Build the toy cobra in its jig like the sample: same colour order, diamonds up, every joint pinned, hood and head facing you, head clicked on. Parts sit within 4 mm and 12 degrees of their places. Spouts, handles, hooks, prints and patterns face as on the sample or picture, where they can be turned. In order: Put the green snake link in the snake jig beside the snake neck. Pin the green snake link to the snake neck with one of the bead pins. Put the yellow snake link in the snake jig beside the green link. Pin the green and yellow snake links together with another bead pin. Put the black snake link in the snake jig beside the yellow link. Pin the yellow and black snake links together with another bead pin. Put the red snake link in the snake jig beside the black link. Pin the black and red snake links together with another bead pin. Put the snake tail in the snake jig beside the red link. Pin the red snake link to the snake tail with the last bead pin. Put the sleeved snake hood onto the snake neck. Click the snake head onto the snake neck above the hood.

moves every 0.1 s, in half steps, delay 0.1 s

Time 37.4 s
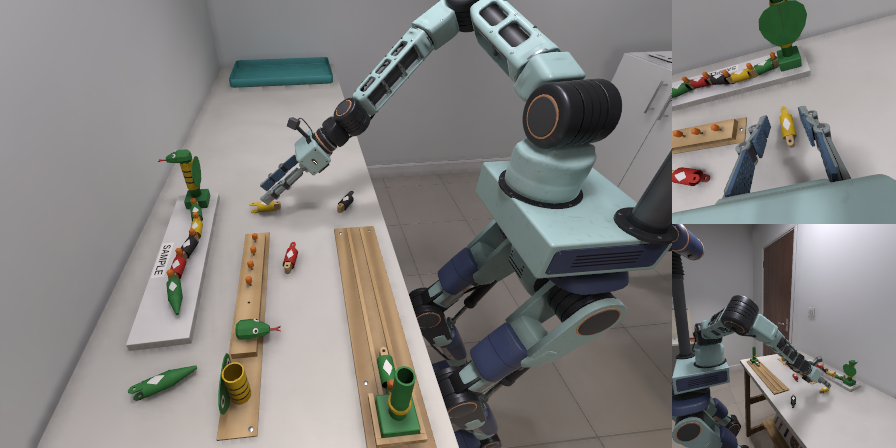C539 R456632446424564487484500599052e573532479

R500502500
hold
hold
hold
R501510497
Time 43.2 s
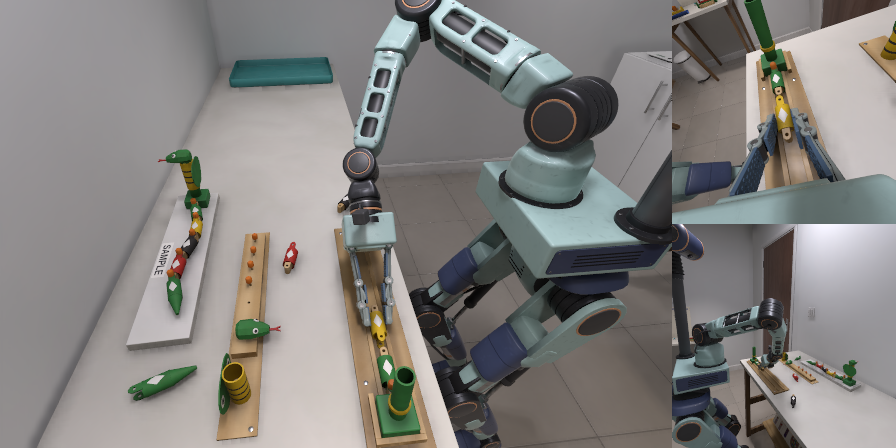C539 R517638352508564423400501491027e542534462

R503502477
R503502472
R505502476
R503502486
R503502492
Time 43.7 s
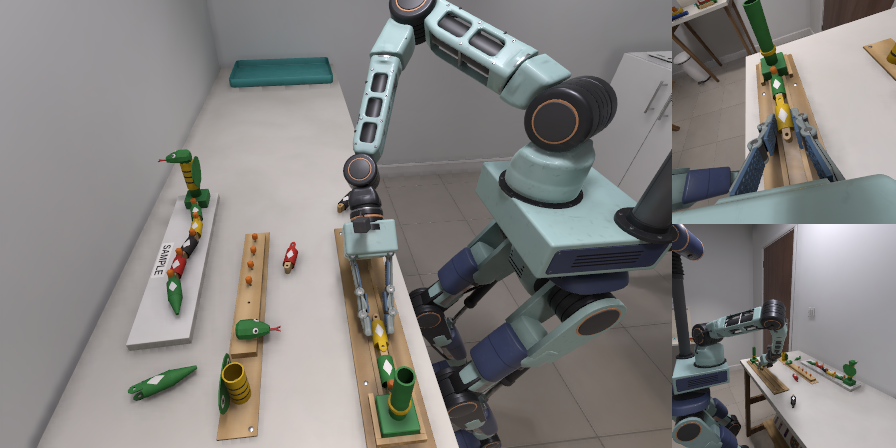C539 R518638348508564423400502491026e539534460

R502502495
hold
hold
hold
R501502497499500498516
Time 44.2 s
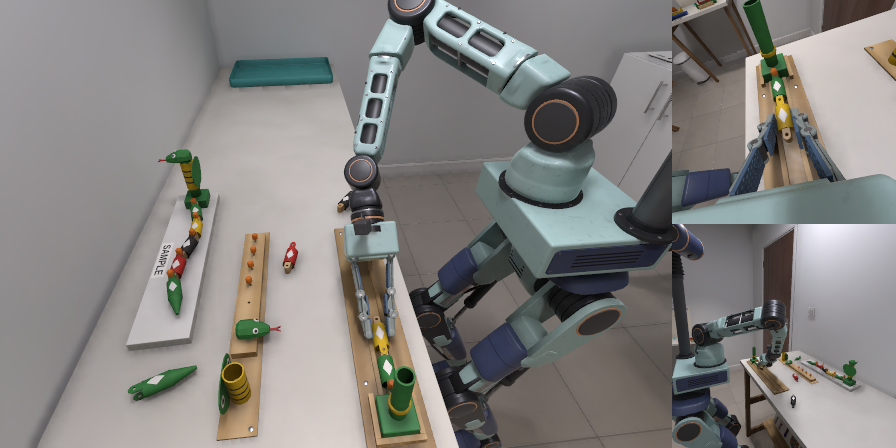C539 R518638347508564423400502491026e539534459

hold
hold
hold
hold
hold
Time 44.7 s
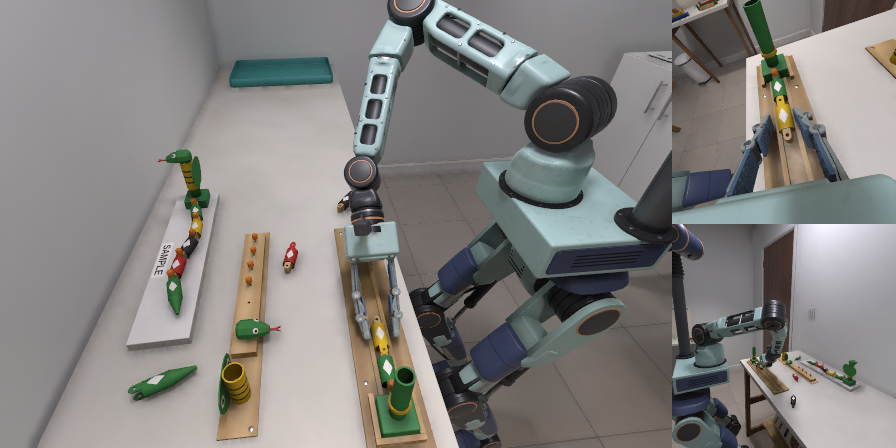C539 R518638346508563423400502491042e539534459

R500486500
R496470502
R482458508
R462456519500500500488e519470503
R438460529e515480504
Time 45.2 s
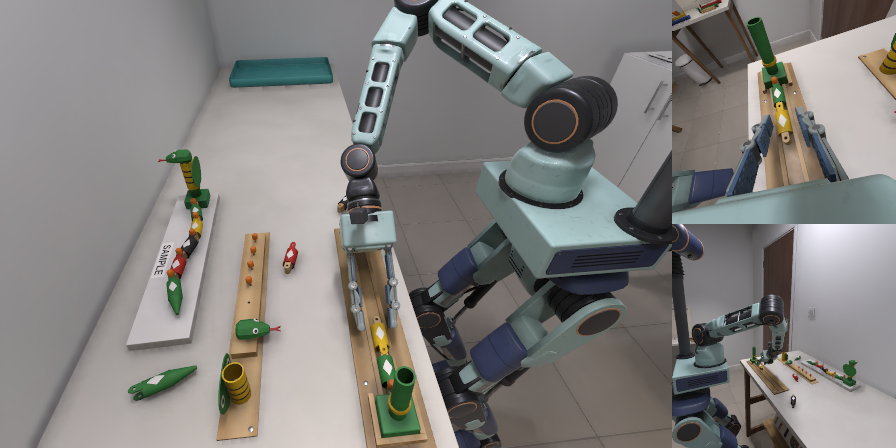C539 R515631348508564423400502491042e541529459

R420468537e507492501
R411476541500500500500e497502497
R408482540501500502500e489508496
R408488540e482518493
R408492540
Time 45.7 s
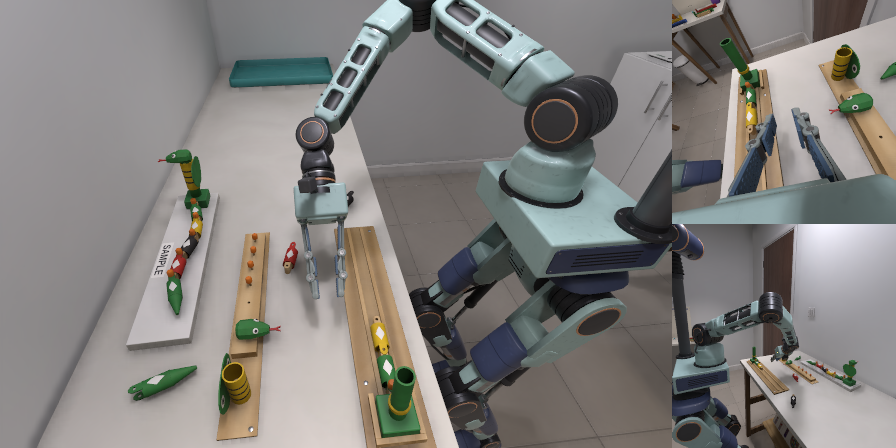C539 R493624358508564424400502491031e542527459

R407496543
R407502543501500502500
R405508543
R408514540e463550479
R419522535
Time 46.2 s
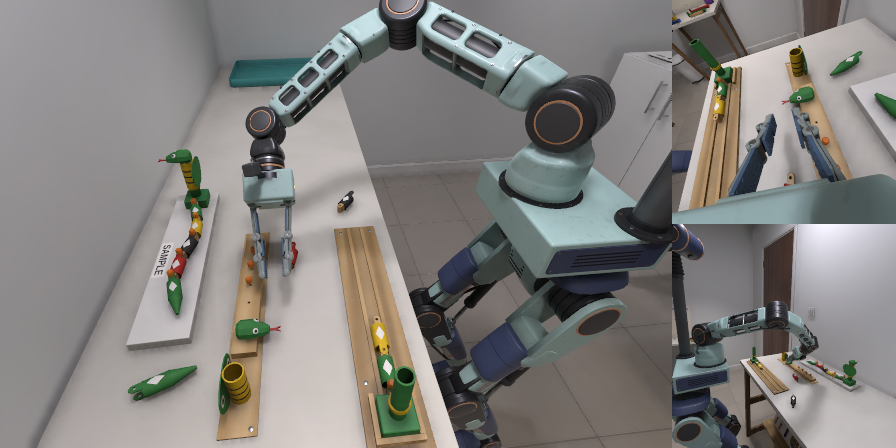C539 R467624371508564424400501490031e533535454

R436530528
R456536519
R476536510
R489530505
R496520502
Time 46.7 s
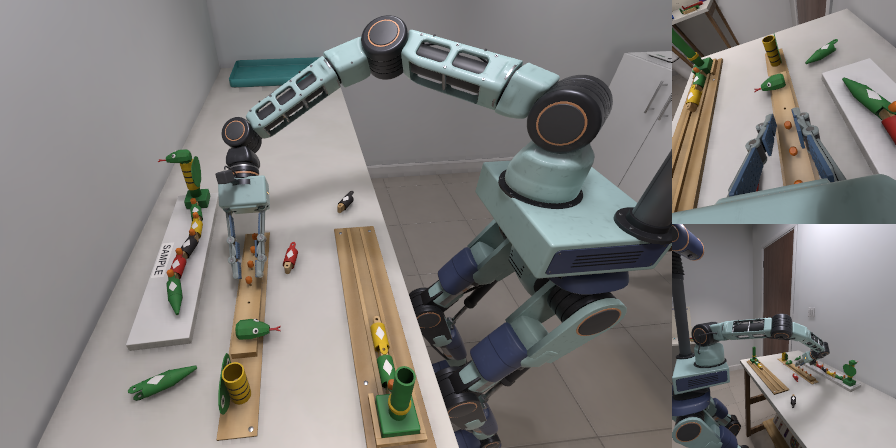C539 R454633377508564424400501491031e525549449

R500510500501500502500
R500502500
R500500500
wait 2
R500500500500500500479
hold
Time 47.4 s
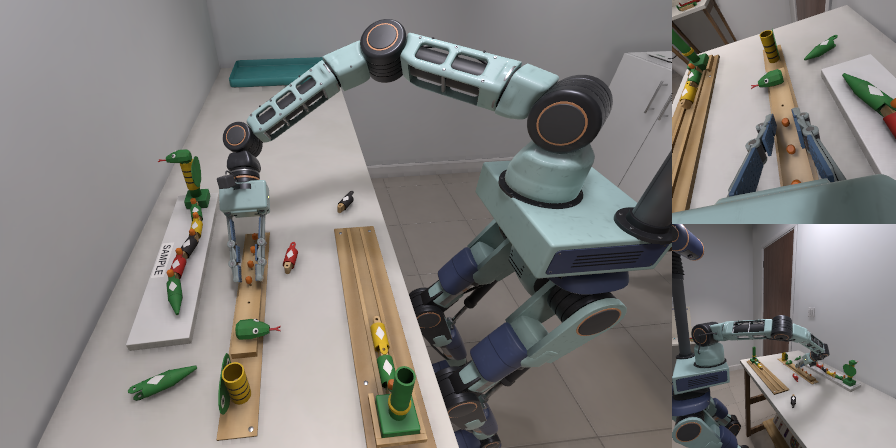C539 R454635377508564424400500491031e525549449

hold
hold
hold
hold
R500500500500500500496
hold
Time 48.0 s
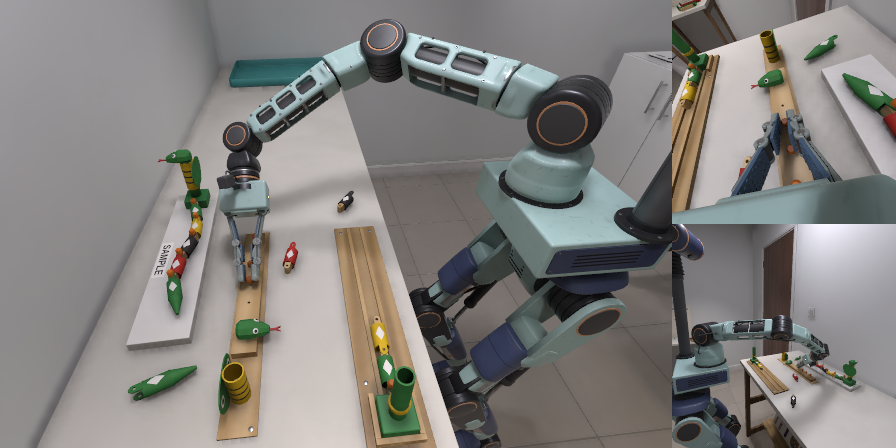C539 R454635377508564424400500490012e525549449

hold
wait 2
R500492500
R500484500
R500474500
R503466497
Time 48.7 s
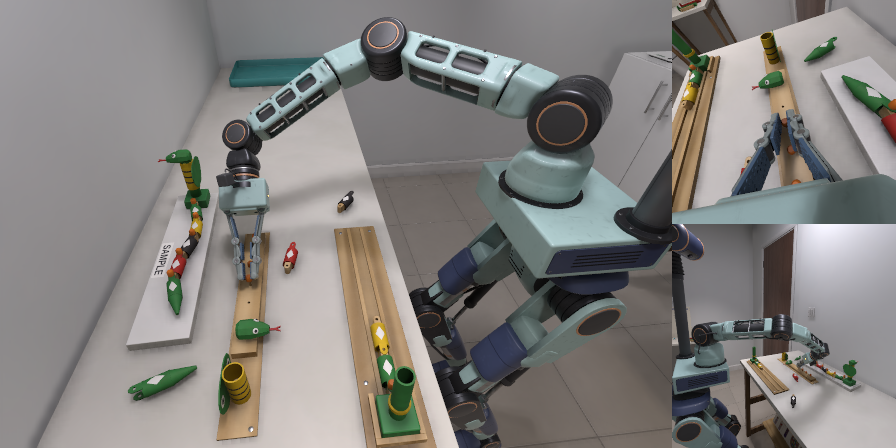C539 R454632377507565424400500491012e526547449

R519458488
R538456477e526456519
R563462464e535450526
R580470454500500500500e538446523
R585480450
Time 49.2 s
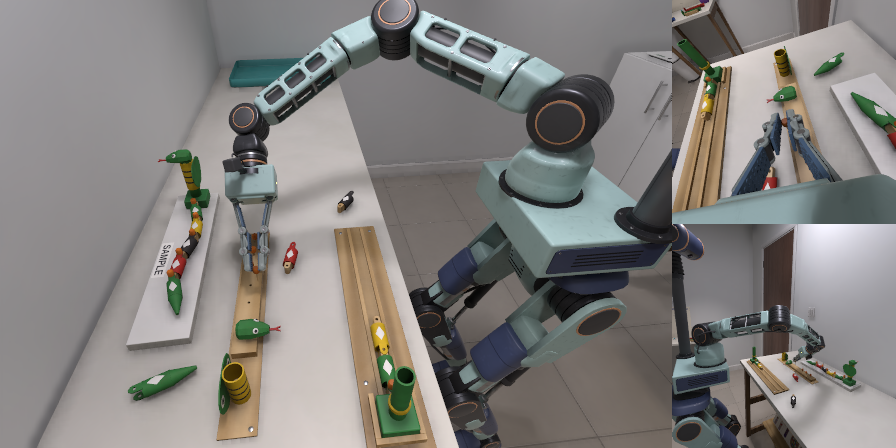C539 R465622370507565424400500491012e533534453

R586484447
R589490448500498500500
R589494448
R590496446e518472501
R588500446502500499500e515476500
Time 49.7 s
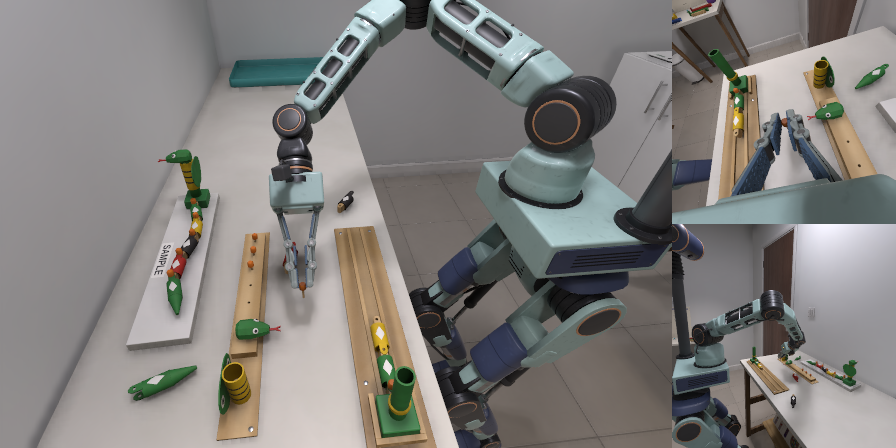C539 R489619355507565424400499491012e540523455

R587504449
R587508449
R578512453500498500500
R568514460
R552516469
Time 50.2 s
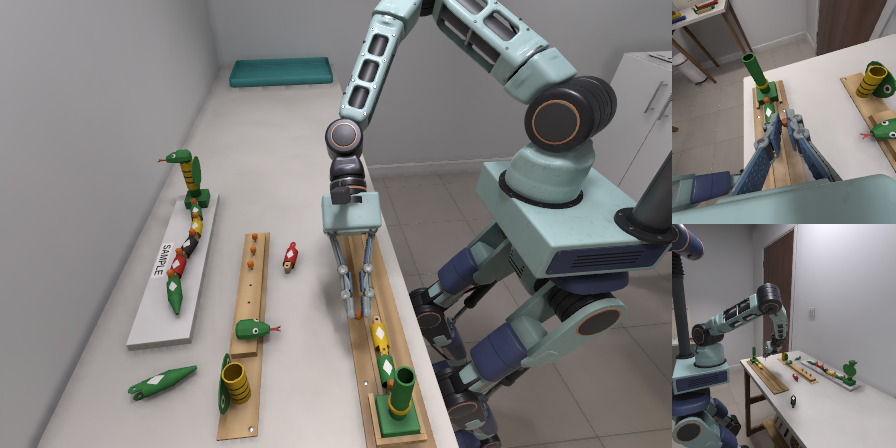C539 R509620342506566425400499491012e541519453

R536518478500500500500
R523516488
R511514495
R504508498
R501504497
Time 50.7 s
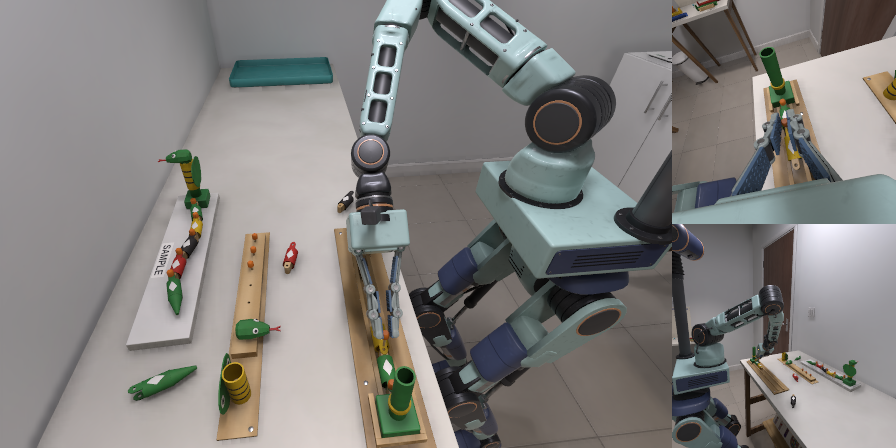C539 R519625337506566425400499491012e538521451

hold
hold
hold
R500504500
R500506500
R500508500
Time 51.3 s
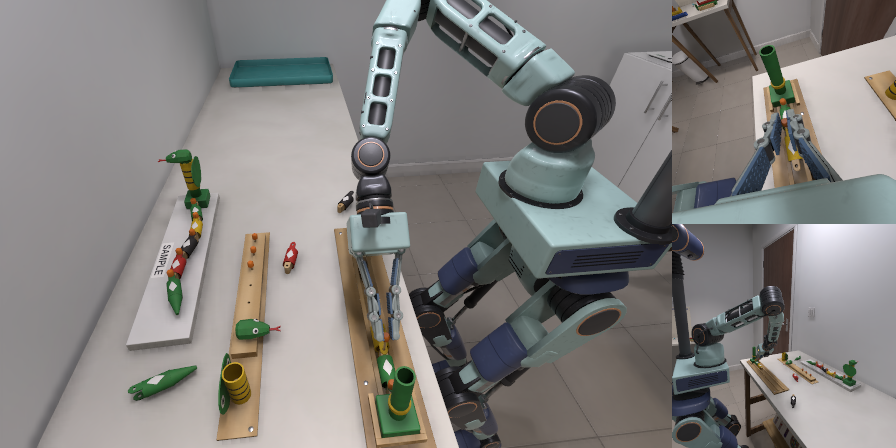C539 R519626336507566425400499491012e537522451

R500510500
R500512500
R500512500
R500508500
hold
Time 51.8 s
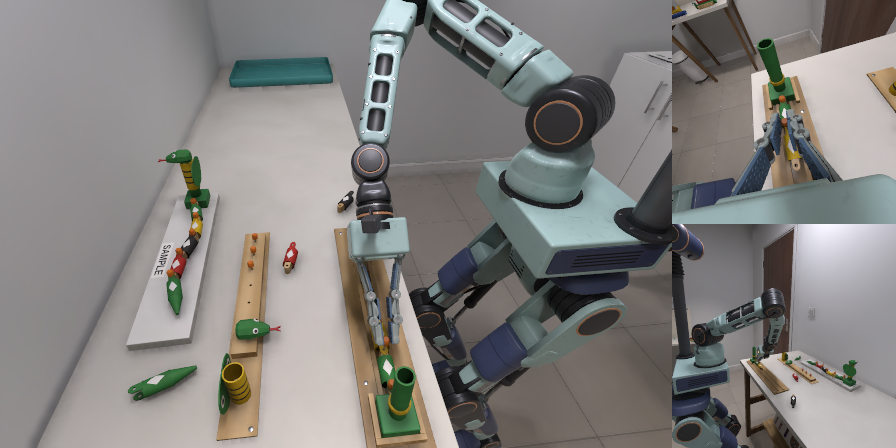C539 R519628336507566425400499491012e536524451

hold
hold
R500508500
R500516500
R500518500
R500516500
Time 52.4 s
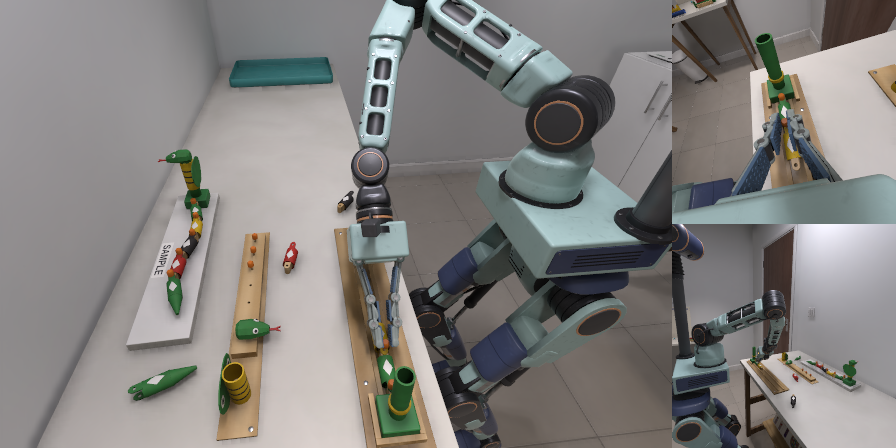C539 R519631336507566425400500491012e535526451

R500512500
R500506500500500500516
hold
hold
hold
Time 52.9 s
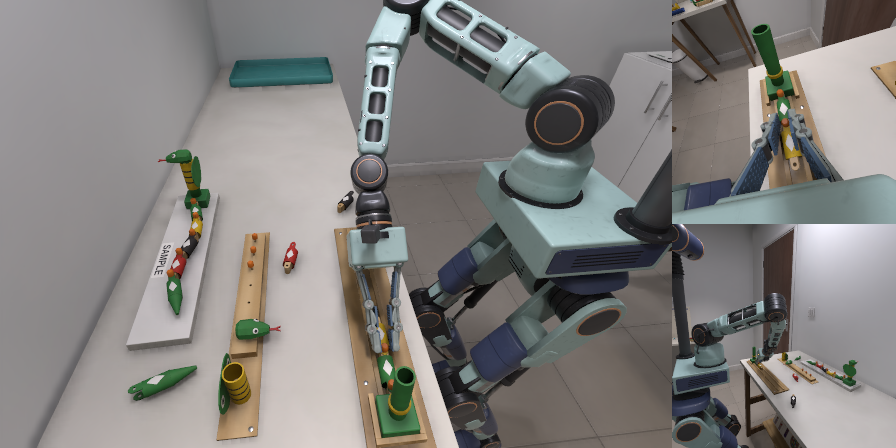C539 R519633336507566425400499491028e534528451

hold
hold
R500488500
R499474503500498500500
R497470514500490500500
R496472530500480500524
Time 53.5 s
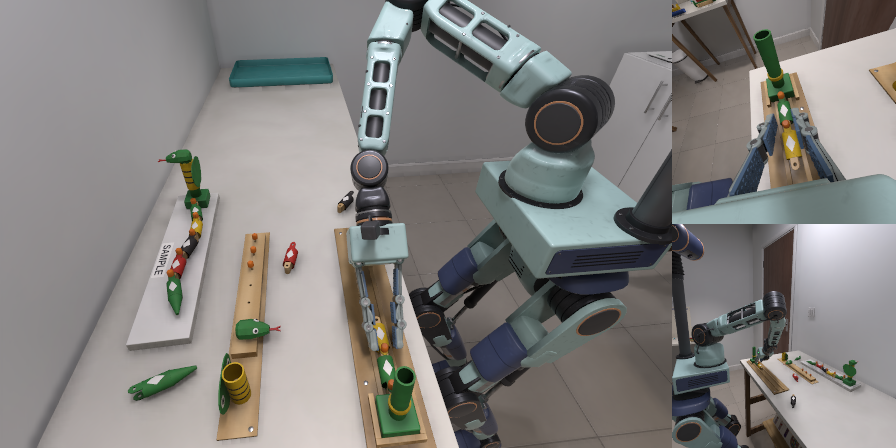C539 R519629337508566425401499489028e536524451

R493478544502470499500e515494513
R494486551502464499500e507504512
R493490555500462500500e501508506
R493492555500464500500e496510502
R493494553500464500500
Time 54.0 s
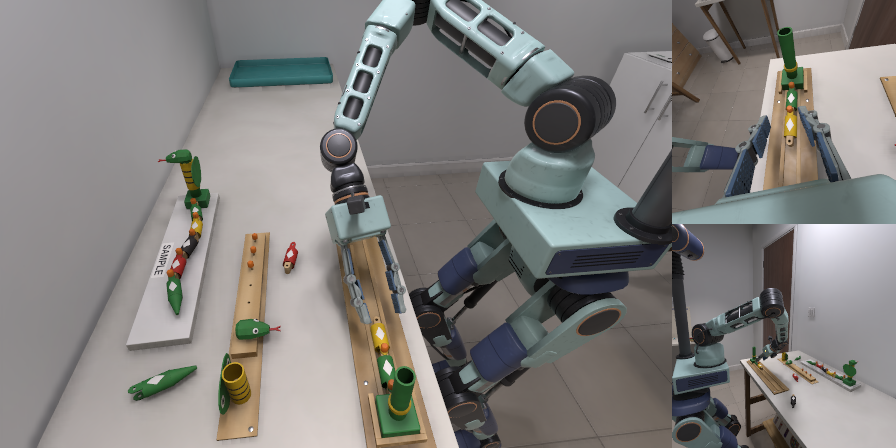C539 R518624348527567430407499463052e539523453

R492496552502462499500
R493498553503462501500
R493498555501462502500
R493496555500464500500e481520491
R493498553502464499500
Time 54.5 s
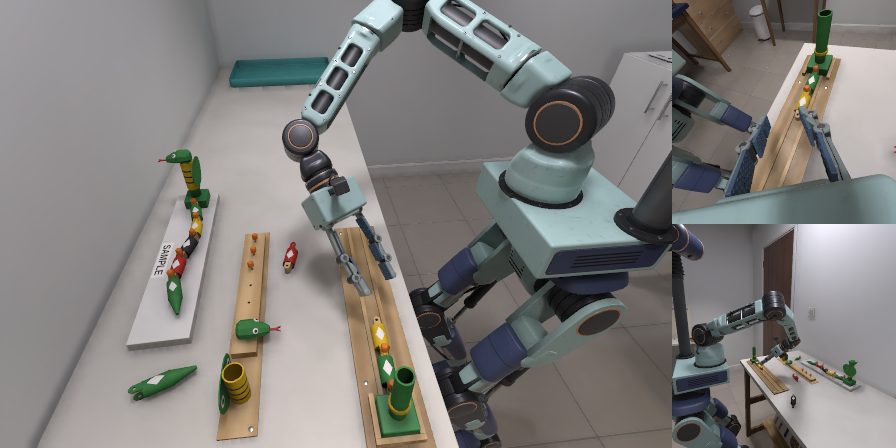C539 R516623364549567444425499434052e535526451

R492500552503462501500
R493500553503462501500
R493500553500464500500
R492500556500462500500e482516484
R493500553503462501500e482514484
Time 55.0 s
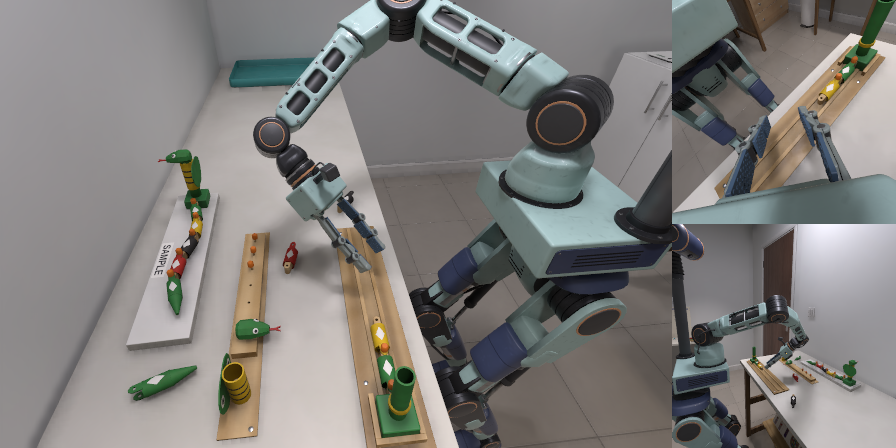C539 R514623379564568464452499412052e530530447

R493500553503464501500
R493502553500462500500
R491502554500462500500
R491502554501464502500
R492502556501464502500
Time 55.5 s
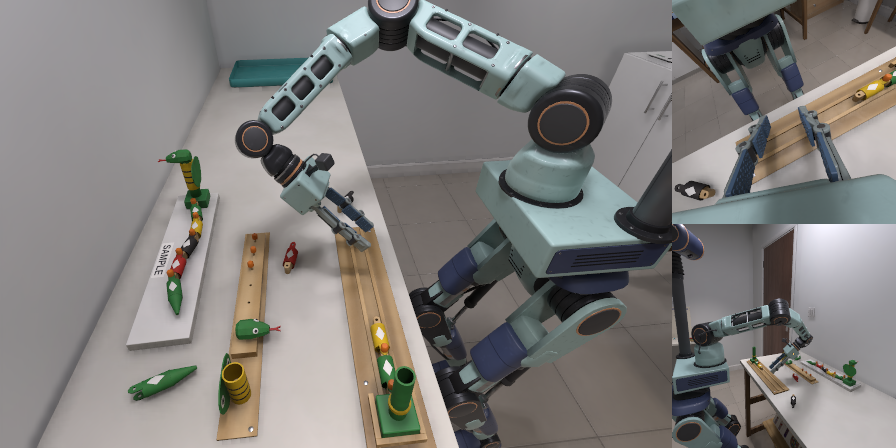C539 R512623395573568491489499401052e526532442

R492502556503462501500e493504490
R491502554503462501500e495504493
R491504554501464502500
R491504554501462502500
R491504554501462502500
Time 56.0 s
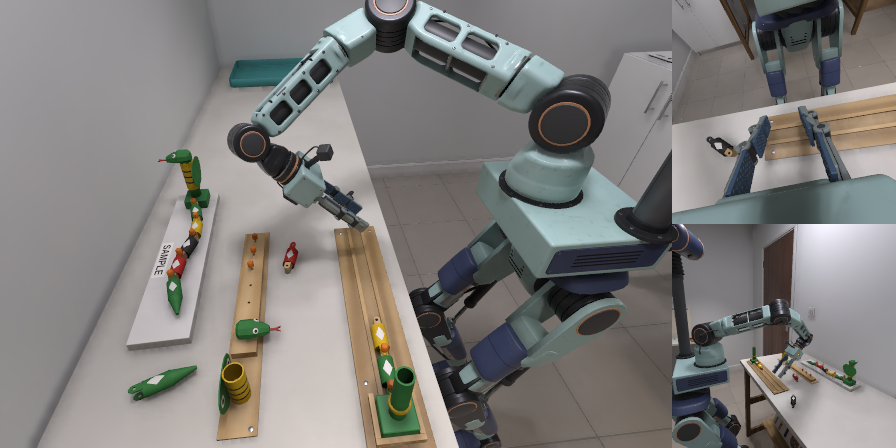C539 R510624411570569517524499403052e525532441

R491506554500464500500e502476484
R492506556500464500500
R489506555501462502500
R491506554501464502500
R491508554501464502500
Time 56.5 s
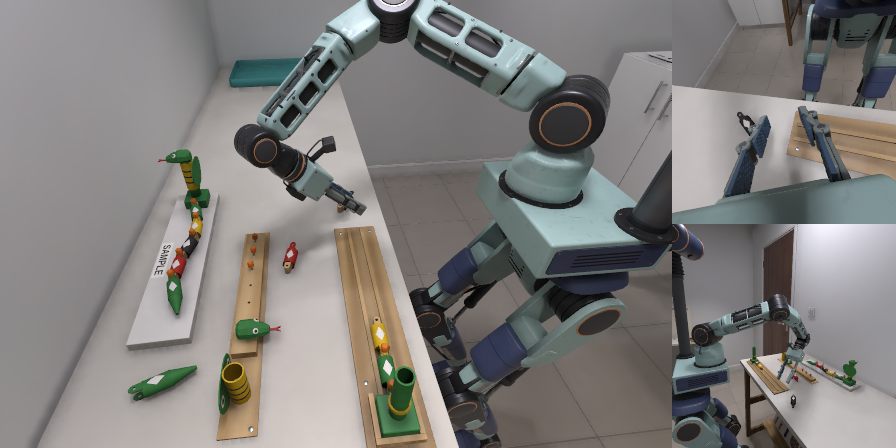C539 R507625426559570540556500417052e526527439

R490510552501464502500
R488512553500464500500e513492516
R491512550500466500500e514494518
R494514542498470501500
R495514533498478501500
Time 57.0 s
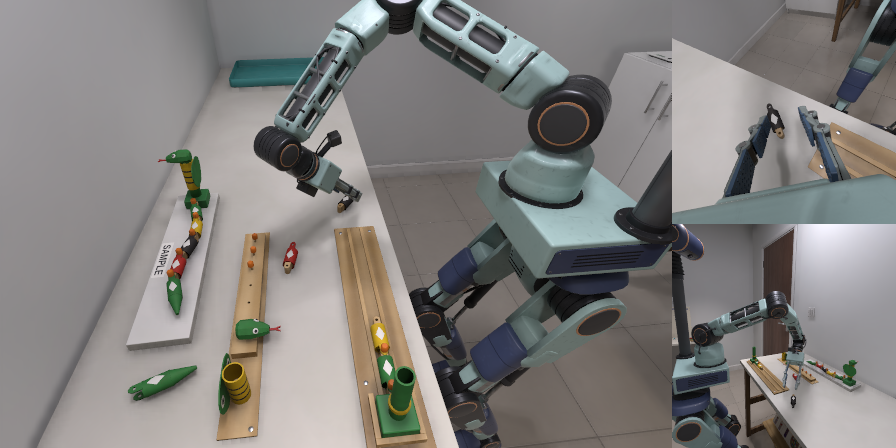C539 R505628439544570556578500438052e529525442

R495516524501484502500
R496514515501490502500
R498512510500494500500
R500508504500496500500
R500504500
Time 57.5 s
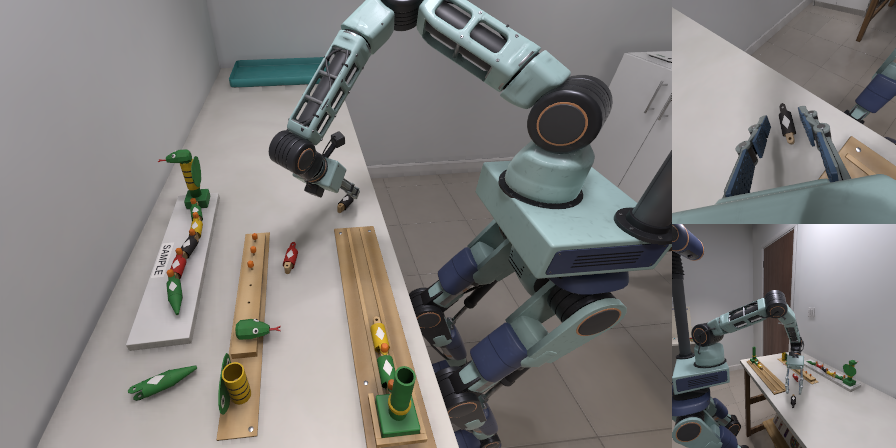C539 R504632446536571561586500450052e531524444

hold
hold
hold
R500512500
R500522500
R500532500
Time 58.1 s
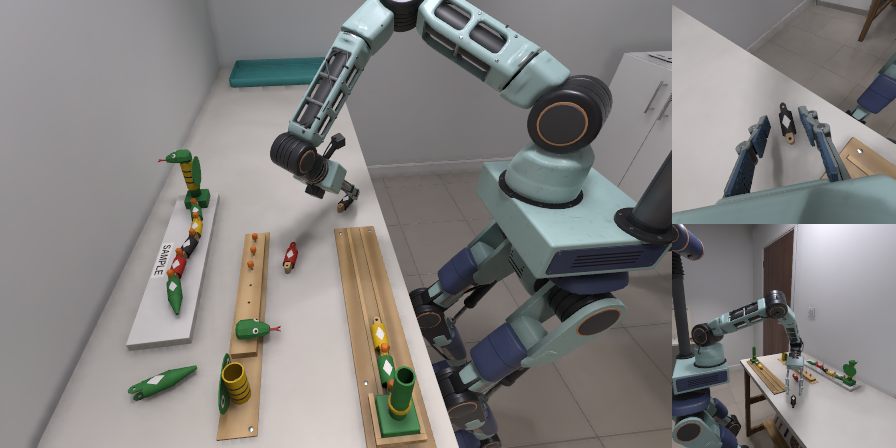C539 R504634446535571561587500451052e530526444

R499532498e489528505
R499524498
R500514500
R500506500
hold
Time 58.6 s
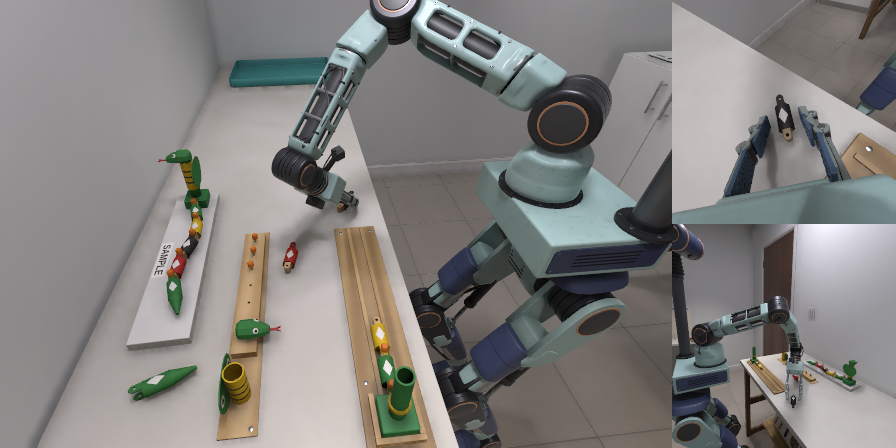C539 R504640446535571562587500450052e528530444

R500500500500500500472
hold
hold
hold
hold
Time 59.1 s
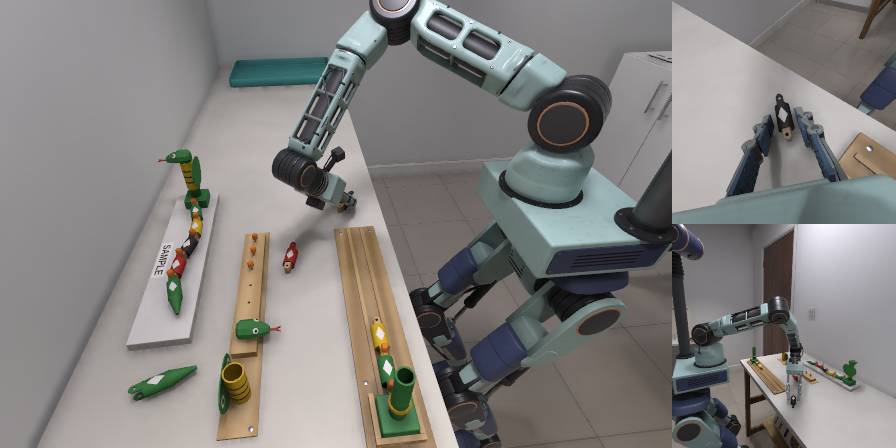C539 R504640446535570562587500451033e528530444

hold
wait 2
R500490500
R501478497500502500500
R502470488500510500500
R504470479500520500500
